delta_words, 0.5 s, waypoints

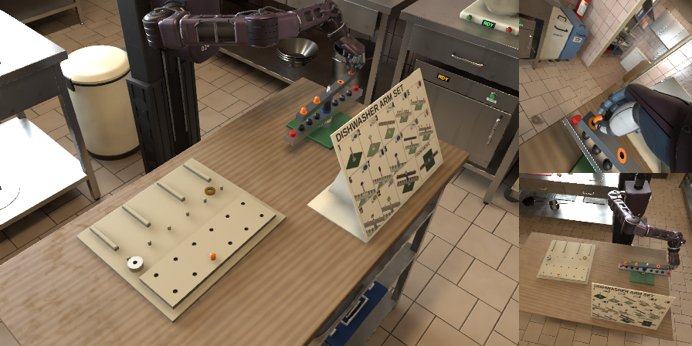R 315 760 1332, 6 100 -3, 92 -7 -39, 5, tips 13 30 104, 21 50 105, 5 46 105, -9 36 47, -18 35 43. Base. Camera 913, 1 68 73, 100 -1 0

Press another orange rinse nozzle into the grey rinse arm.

R up 8 tipaway 1 tipright 1 close 5t503514495i497488496m500497498r501499501l500500500 B500500500
